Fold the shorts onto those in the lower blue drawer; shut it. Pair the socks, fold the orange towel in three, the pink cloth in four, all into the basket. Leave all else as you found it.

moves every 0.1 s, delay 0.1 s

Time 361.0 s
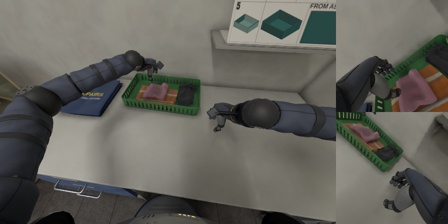C549 R550601330494600503501497600048t515515624i521578625m504578625r488579622l472580609e630552279 L478591405507596526475527407052t516487625i521420625m504420625r487419622l473417609e407556316 E500549

L477498487496501501500
L477497487496501501500
L477497488496501501500
L477497488496501501500
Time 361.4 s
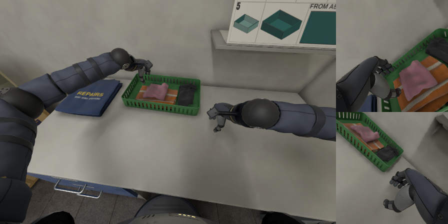C549 R550601330494600503501497600048t515515624i521578625m504578625r488579622l472580609e630552279 L467590399506598520473521406052t516487625i521420625m504420625r487419622l473417609e399555311 E500549

L477498487496501501500
L477498487496502501500
L477498488497502501500
L478499488497501501500e485494488
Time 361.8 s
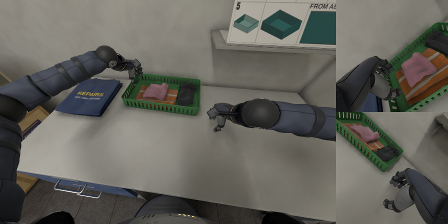C549 R550601330494600503501497600048t515515624i521578625m504578625r488579622l472580609e630552279 L457590393505599515470516406052t516487625i521420625m504420625r487419622l473417609e391554305 E500549

L478499489497501501500
L480499490497501501500
L484499492497501501500
L489500494
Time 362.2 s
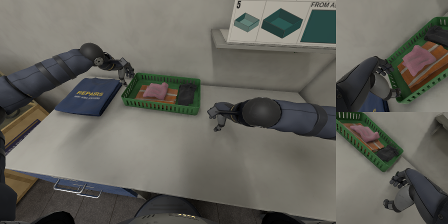C549 R550600330494600503501497600048t515515624i521578625m504578625r488579622l472580609e630551279 L449588389504599511469512406052t516487625i521420625m504420625r487419622l473417609e386552300 E500549

L495500497499500500500
hold
L500500500
hold
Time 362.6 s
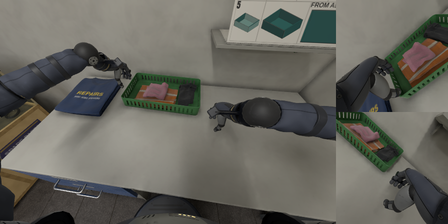C549 R550600330494600503501497600048t515515624i521578625m504578625r488579622l472580609e630551279 L447588388504599510469510406052t515487625i521420625m504420625r487419622l473417609e385552299 E500549

L501500500t499497500i500503500m500502500r500503500l500503500
L506500504t500493499m500501500
L513500509t500498500i500502500m500502500
L521501513
L527502516501499500500
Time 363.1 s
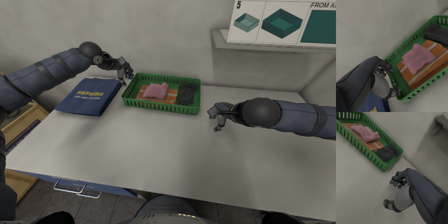C549 R550600330495600503501497600048t515515624i521578625m504578625r488579622l472580609e630551279 L452589391504599510469510406046t515483624i521422625m504422625r487422622l472420609e390552304 E500549

L530504518
L532506519
L533507519501500500500e529501519
L533507518e531500519
